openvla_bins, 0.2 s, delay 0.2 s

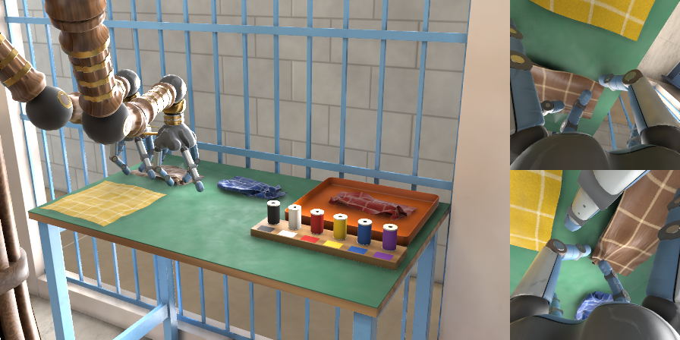R -237 29 1808, 2 94 33, 84 -20 51, 29, tips 0 -25 178, 145 0 159, 0 24 177, -145 0 158. L -392 -5 1911, 2 94 33, -84 20 -51, 27, tips 0 24 178, 145 0 159, 0 -23 177, -146 0 157. Base. Camera 618, -2 -94 -33

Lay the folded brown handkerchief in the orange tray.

130 128 129 128 128 128 33 128 128 129 129 128 128 128 129 129 126 128 127 129 128 129 128 128 128 30 128 128 129 129 128 127 128 127 130 127 128 127 128 128 128
